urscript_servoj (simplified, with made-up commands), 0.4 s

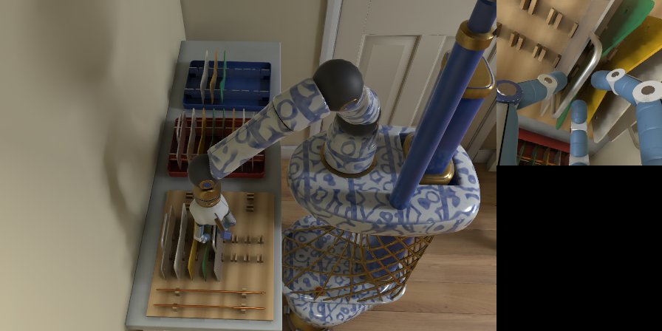R joints -66 33 -41 107 27 49 12, 429 252 113, 3 0 -100, 100 1 3, 29, tips 0 -23 147, 19 11 146, -20 11 147. Torso joints 580. Base. Camera 295 820 1143, 4 -60 -80, -100 -4 -2
servoj([-1.1580, 0.5744, -0.7074, 1.8729, 0.4691, 0.8471, 0.2055])
rq_move(203)
set_thumb([0.000, -0.023, 0.147])
set_index([0.019, 0.011, 0.146])
set_middle([-0.020, 0.011, 0.147])
set_torso([0.580])
set_base([0.000, 0.000, 0.0000])

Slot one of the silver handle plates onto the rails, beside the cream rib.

servoj([-1.1246, 0.6239, -0.6533, 1.9120, 0.5194, 0.7574, 0.1691])
rq_move(204)
set_thumb([0.000, -0.023, 0.146])
set_base([0.000, 0.000, 0.0001])
